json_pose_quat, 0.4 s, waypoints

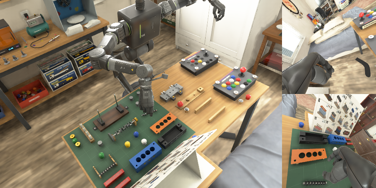R 614 -430 884, -4 4 -100, 76 -65 -6, 22, tips 15 21 124, 15 72 126, 7 43 74, -10 40 66, -21 39 59. L 369 462 993, 0 0 -100, -95 -30 0, 0, tips 12 -44 121, 24 -48 125, 6 -53 126, -10 -42 61, -22 -40 55. Base. Camera 1192 -866 1735, -59 40 -70, 63 77 -10
{"right": {"position": [0.614, -0.430, 0.884], "rotation": [0.029, -0.907, -0.419, 0.011], "gripper": 0.022, "thumb": [0.015, 0.021, 0.124], "index": [0.015, 0.072, 0.126], "middle": [0.007, 0.043, 0.074], "ring": [-0.010, 0.040, 0.066], "little": [-0.021, 0.039, 0.059]}, "left": {"position": [0.369, 0.462, 0.993], "rotation": [0.001, 0.808, -0.589, 0.003], "gripper": 0.000, "thumb": [0.012, -0.044, 0.121], "index": [0.024, -0.048, 0.125], "middle": [0.006, -0.053, 0.126], "ring": [-0.010, -0.042, 0.061], "little": [-0.022, -0.040, 0.055]}, "base": [0.000, 0.000, 0.000]}

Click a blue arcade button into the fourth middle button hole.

{"right": {"position": [0.636, -0.559, 0.867], "rotation": [0.001, -0.966, -0.257, 0.000], "middle": [0.006, 0.043, 0.073], "ring": [-0.010, 0.040, 0.065]}, "left": {"position": [0.369, 0.461, 0.993], "thumb": [0.013, -0.044, 0.121], "index": [0.024, -0.047, 0.125], "middle": [0.006, -0.051, 0.124], "little": [-0.021, -0.040, 0.054]}}
